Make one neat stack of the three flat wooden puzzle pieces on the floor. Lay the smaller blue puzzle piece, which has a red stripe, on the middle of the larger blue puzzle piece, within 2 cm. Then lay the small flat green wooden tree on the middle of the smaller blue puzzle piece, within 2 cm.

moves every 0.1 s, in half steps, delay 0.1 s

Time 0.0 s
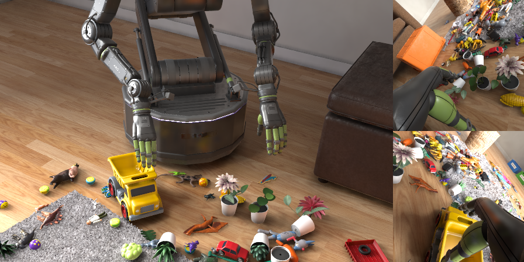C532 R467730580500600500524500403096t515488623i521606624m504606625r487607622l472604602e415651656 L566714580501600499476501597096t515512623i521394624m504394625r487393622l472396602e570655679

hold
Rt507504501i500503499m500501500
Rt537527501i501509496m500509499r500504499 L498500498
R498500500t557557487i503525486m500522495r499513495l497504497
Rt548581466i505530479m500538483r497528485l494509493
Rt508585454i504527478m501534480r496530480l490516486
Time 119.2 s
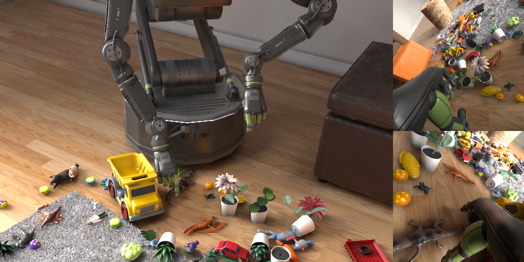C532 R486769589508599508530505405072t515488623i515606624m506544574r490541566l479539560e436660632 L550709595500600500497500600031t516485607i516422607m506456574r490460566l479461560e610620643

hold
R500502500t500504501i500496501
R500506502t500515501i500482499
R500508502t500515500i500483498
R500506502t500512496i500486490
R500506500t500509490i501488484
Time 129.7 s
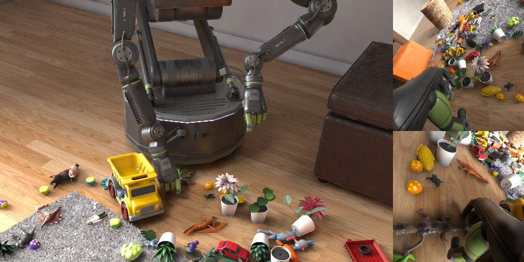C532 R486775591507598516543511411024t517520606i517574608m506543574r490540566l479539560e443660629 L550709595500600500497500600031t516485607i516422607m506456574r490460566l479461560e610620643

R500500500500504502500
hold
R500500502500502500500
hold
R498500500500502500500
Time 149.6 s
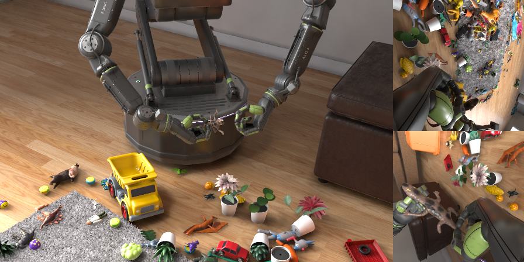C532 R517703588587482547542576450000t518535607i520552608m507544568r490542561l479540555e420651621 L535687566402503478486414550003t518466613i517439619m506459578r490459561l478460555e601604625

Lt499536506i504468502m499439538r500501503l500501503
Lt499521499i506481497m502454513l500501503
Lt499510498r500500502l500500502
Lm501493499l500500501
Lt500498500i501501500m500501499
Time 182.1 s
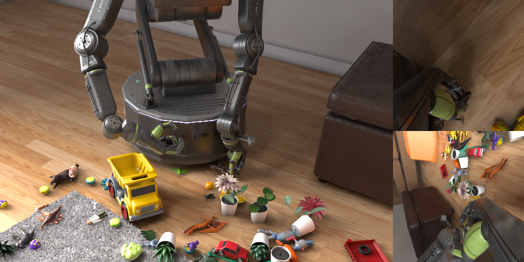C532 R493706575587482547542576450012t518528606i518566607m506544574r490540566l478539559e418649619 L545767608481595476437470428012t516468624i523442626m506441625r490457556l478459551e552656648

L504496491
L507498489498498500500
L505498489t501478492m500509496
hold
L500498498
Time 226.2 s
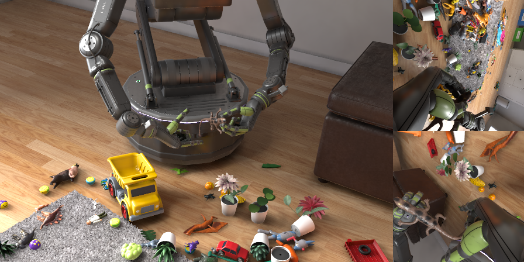C532 R503705585579483559541586469071t515488623i516605624m505544577r490541566l479539560e421650618 L529688569406488467491418556012t516468624i524441626m506441625r490457556l478459551e583658673

Rt500515501i500490501
Rt500517499i500488501
Rt500515496i500488499 Lt502479493m500510495
Rt500511489i500489489
Rt501511485i501487482
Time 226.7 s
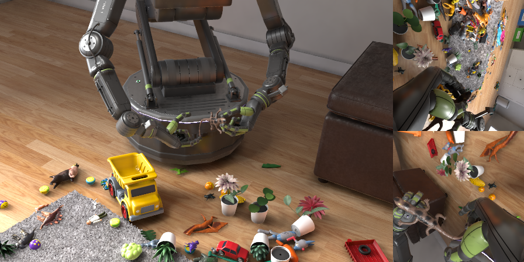C532 R503705585579483559541586469045t515507621i515589624m506543575r490541566l479539560e421650618 L529688569406488467491418556012t516468624i524441626m507441625r490457556l478459551e583658673

Rt501511487i501490485
Rt501512493i501490493
Rt501509498i501490499
Rt501507500
Rt500505500i500495500
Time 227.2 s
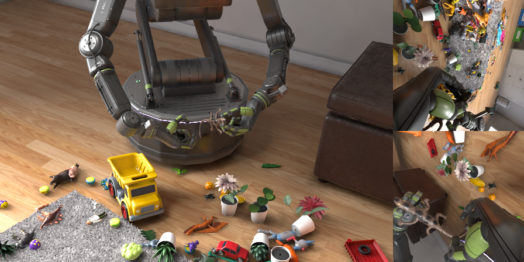C532 R503705585579483559541586469018t517524607i517570608m506543575r490541566l479539560e421650618 L529688569406488467491418556012t516468624i524442626m507441625r490457556l478459551e583658673

Rt499497499i500498499m500500499
Rt500505497i502489496m500500497r500500498l500500498
Rt500501500i500498500m500501500r500499500l501500500
Rt501502501m500500501r500500501l500500501
Rt500503500i500498500m500500501r499500500l500501500
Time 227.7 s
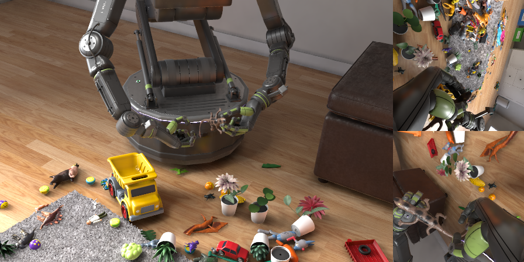C532 R503705585579483559541586469010t517528606i518563607m506543573r490540565l479539559e422650618 L529688569406488467491418556012t516468624i524442626m507441625r490457556l478459551e583658673

Rt500501500i500501500m500500501r500500501l500500501
Rt500499500l501500500
Rl500499500
hold
hold
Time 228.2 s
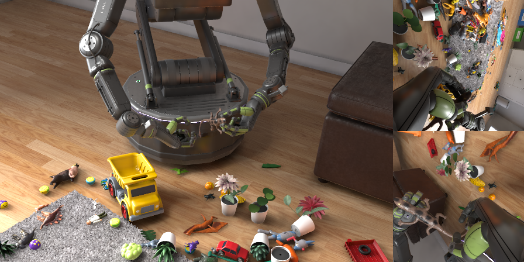C532 R503705585579483559541586469011t517528606i518565607m506543574r490540567l478539559e422650618 L529688569406488467491418556012t516468624i524442626m507441625r490457556l478459551e583658673

hold
Rl500501500
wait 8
R503498503
R510496510500502500500
R515494516502504502500e484498507
R517494516502504502500e484496507
R517494514500504502500
R517496516500504502500
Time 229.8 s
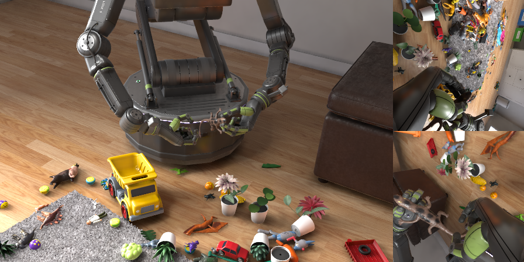C532 R507704588581484557540586468011t517528606i518565607m506543574r490540567l478539559e419650620 L529688569406488467491418556012t516468624i524442626m507441625r490457556l478459551e583658673

R517494514500504502500
R517494514
R517494514
R517494514 Li498511496m499509496
R518496512
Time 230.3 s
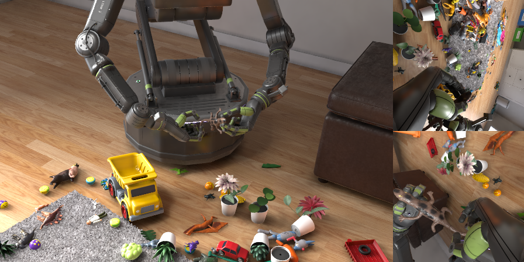C532 R512703592582485555538586467011t517528606i518565607m506543574r490540567l478539559e418650622 L529688569406488467491418556012t516468624i524442626m507441625r490457556l478459551e583658673

R520496513
R514496509
R507498506
R502498500
hold
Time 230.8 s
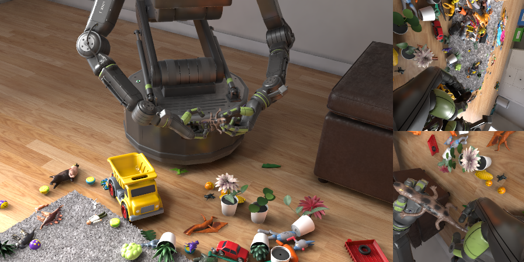C532 R515703594582485555538587467011t517528606i518565607m506543574r490540567l478539559e418651622 L529688569406488467491418556012t516468624i524442626m507441625r490457556l478459551e583658673

hold
R500502498t500505500i500496500
R500504498
R500502498i500496500
Rt500502500i500495500
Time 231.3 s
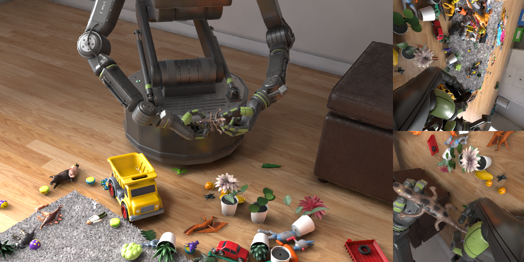C532 R515703594582485555538587467005t517532606i518562607m506543574r490540567l478539559e419651622 L529688569406488467491418556012t516468624i524442626m507441625r490457556l478459551e583658673

hold
Rt500498500i500495500
Rt500496500i500495500
Rt500497500i500495500
Ri500495500
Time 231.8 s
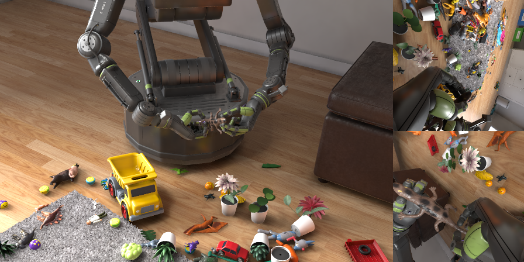C532 R515703594582485555538586467004t517530606i519555608m506543574r490540567l478539559e419651622 L529688569406488467491418556012t516468624i524442626m507441625r490457556l478459551e583658673

Rt500502500i500499499r500500499
Rt501505499i501497498m500500497r500500497l501500498
Rt501505498i501497497
Rt501505498i501496498m500500497r500500497l501500497
Rt500504499m500500497r500500497
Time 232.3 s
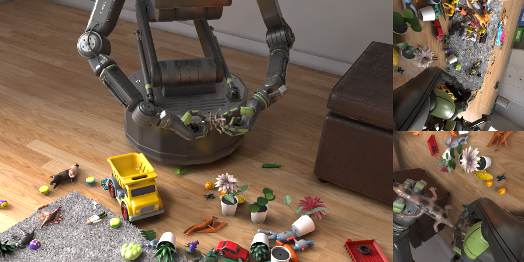C532 R515703594582485555538586467000t518535605i520552607m506543571r491540563l479539557e419651622 L529688569406488467491418556012t516468625i524442626m507441625r490457556l478459551e583658673

Ri500496499m500500497l500500498
Rm500500497r500500497l500500498
Rt500505498i501495498m500500497l500500498
Rt500507496i501493496m500500497r499500497l500501498
Rm500500497l500501498
Rt501508497i502492496m500500497r500501498l500501498
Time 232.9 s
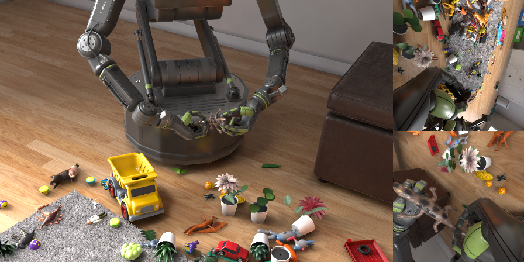C532 R515703594582485555538586467000t517535606i519551607m506544566r490540559l479540553e419651622 L529688569406488467491418556012t516468625i524442626m507441625r490457556l478459551e583658673

Rm500501498l500501498
Rr500501499
Rt501508496i502492495m500501499r499501499l500501499
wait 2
Rr500502499 Lt501489497i499506498m499504498
Lt499500500i500501500m500501500
Lt500502500i500498500m500498500
Lt500504500i500496500m500496500
Lt500506499i500490499m500492499r500501502l500501502
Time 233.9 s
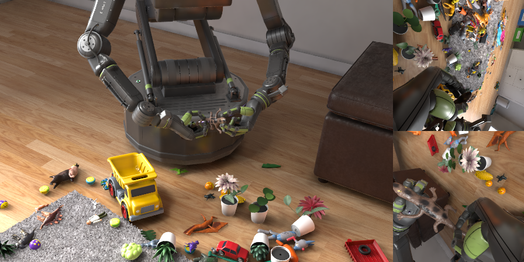C532 R515703594582485555538586467000t517536606i519551608m506545563r490543556l478542551e419651622 L529688569406488467491418556017t516471625i524439626m507438625r490457556l478459551e583658673

Lt499504499m500494500r500500504l500501504
Lt499501500i499496500r500501504l500501503
Ll501501505
Lr500503504
Lr500502504l501501504
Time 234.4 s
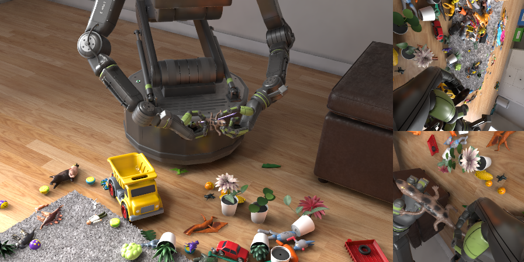C532 R515703594582485555538587467000t518536606i519551608m506545563r490543556l478542551e419651622 L529688569406488467491418556027t515474625i524432626m507432625r490458561l479460557e583658673

Ll500500502
Lr500500502l500500501
Lr500500502
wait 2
L513502505
L529504509
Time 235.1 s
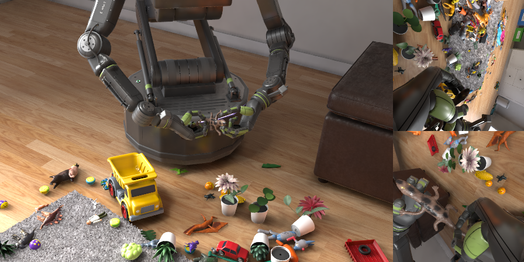C532 R515703594582485555538587467000t518536606i519551608m506545563r490543556l478542551e419651622 L530688569406488467491418556027t515474625i523432626m507432625r490460566l479461559e584658674

L534506512
R498500498 L531506515498500498500
R490502492 L534506520498504491500
R480506487 L537506525495508487500
R478510487497498503500 L540512534493510484500
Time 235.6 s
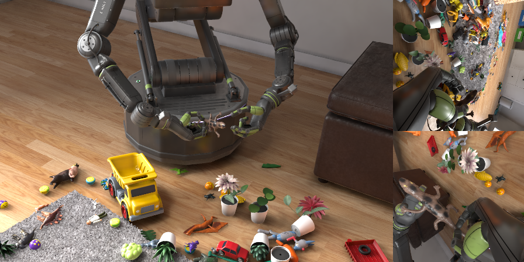C532 R513704592582485555538587467000t518536606i519551608m506545563r490543556l478542551e419651622 L540690574405493470488420558027t515474625i523432626m507432625r490460566l479461559e589656678

R484512488495496505500 L542520540494510480500
R490508492490492510500 L537520537493512476500
R493504494484488515500 L526518529492516474500
R495502495482488516500 L521518525490518471500
R495504495482488518500 L523520526488518471500
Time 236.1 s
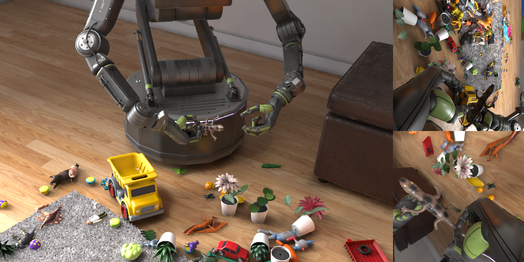C532 R510707590578500562532586461000t518536606i519551608m506545563r490543556l478542551e418648618 L549697584403513482478428566027t515474625i523432626m507432625r490460566l479461559e595652683

R494506492480486518500 L524524530491516469500
R494506492480486518500 L524526532491516469500
R493506494482486518500e496476472 L524528532491516469500
R491508494482486518500 L523528534491516469500
R492508492482486518500 L523528534488518471500
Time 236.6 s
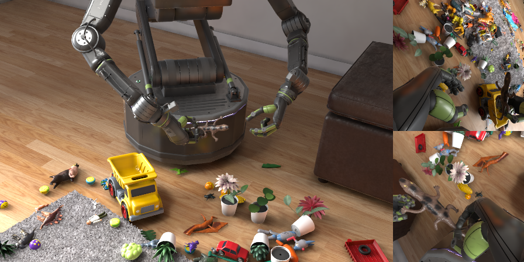C532 R507710589567525570523583449000t518535606i519551608m506545563r490543556l478542551e417642611 L556705593409540494470443577027t515474625i523432626m507432625r490460566l479461559e600649687

R494508492482486516500 L523528534488518471500
R493508494480486516500t500506497 L521528533491516469500
R493510496480488518500t500505498i501494495m500500501r500500501 L522528532491516469500
R493510494482488518500 L520530531491516469500e515486514
R493512496482486518500 L522532532491516469500
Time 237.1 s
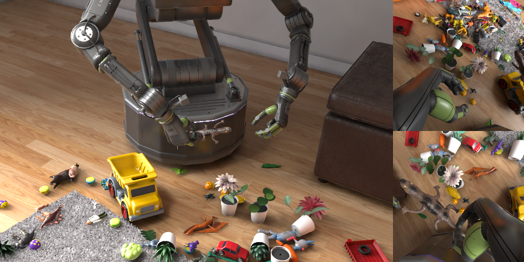C532 R505714587552548571516576437000t518535607i519551607m506545563r490543557l478542551e418638606 L562715603424565502469461587027t515474625i523432626m507432625r490460566l479461559e604645692

R492512498482486518500i501494496m500500501l501499501 L520532531490516471500
R492512498480486516500 L520536531492516474500
R492512498480486516500t500507496i501494496 L520538529492514474500
R492514500482488518500 L520540531492514474500
R489520502482488518500t500508496i501493496m500500499 L518542531491514475500
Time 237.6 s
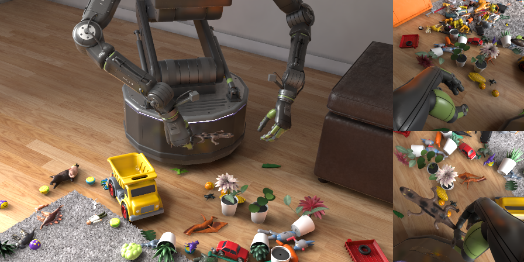C532 R501718587533568566513566426000t518535607i519551607m506545564r490543557l479541552e420636603 L569726611445583505474476594027t515474625i523432626m507432625r490460566l479461559e605644696

R487528503482486518500 L516544528491514475500
R478542507482486518500r500500499l500501499e513504499 L516544528492514474500
R473556512480486516500e511510505 L516544528492514474500
R469564518480486516500t503509495 L518546529492512474500
R468566524482486518500 L518546529492512474500
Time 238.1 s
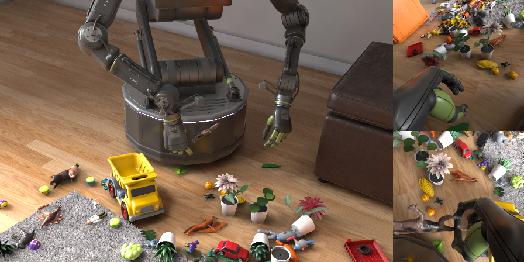C532 R494732589511583555514554417000t516535607i524549606m506545563r490543556l478542551e423639604 L575739619467594504482490598027t515474625i523432626m507432625r490460566l479461559e600647701

R470566526482488518500 L518544529491514475500
R472564524482488516500 L516544528491514475500
R475560521482488516500 L516546528492514474500
R481554520482488514500 L517544526493512476500
R483552521 L512534521494510480500
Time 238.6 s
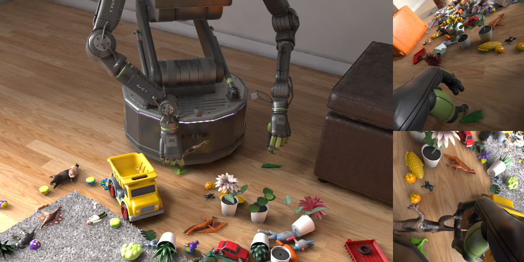C532 R486749595491591541517542411000t516535607i524549607m506545563r490543556l478542551e428646610 L581752627491600499494501600027t515474625i523432626m507432625r490460566l479461559e591652705

R486550517t504509494e518518518 L507522514495506487500
R490550516500500500500e525518518 L505512507497504493500
R492550517e528522523
R496546518e528522523
R496540516 L500498500
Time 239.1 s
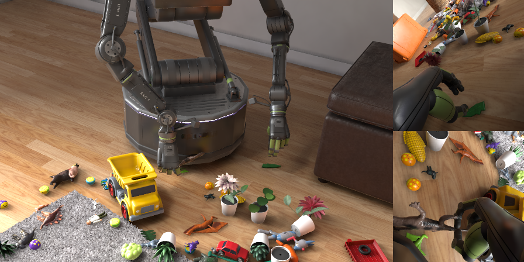C532 R484763600490591540517541410000t517535607i524549606m506545563r490543556l478542551e435652616 L582755628497600496498503600027t515474625i523432626m507432625r490460566l479461559e587654706

R498522508t505510494i497494496
R500506502
hold
Ri499494496
R500500500
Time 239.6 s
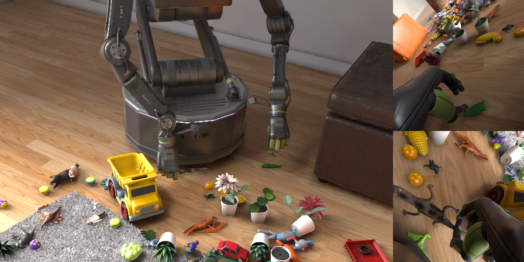C532 R483766601490591540517541410000t519535607i521550607m506545563r490543556l478542551e437653618 L582755628497600497497503600027t515474625i523432626m507432625r490460566l479461559e587654706

R500504502504506501500
R499510504508512500500
R499512504511514498500
R497512503511516498500
R497512505511516498500
